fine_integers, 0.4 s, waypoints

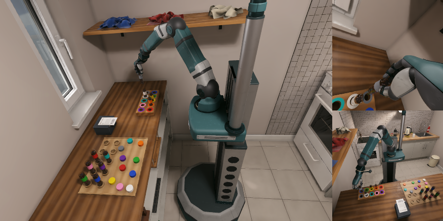R 542 -405 237, 0 1 -100, 74 -67 0, 20, tips 15 29 124, 21 65 125, 4 64 125. Base. Camera 118 817 870, 16 -76 -62, -99 -13 -10
54247,-40485,23732,-28636,-12771,-77,2037,1532,2942,12383,2088,6522,12473,378,6435,12516,0,0,0

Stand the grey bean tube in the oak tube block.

53279,-43980,16970,-28980,-12166,-73,562,1603,4350,11963,2034,5716,12239,402,5848,12315,-2,0,-5
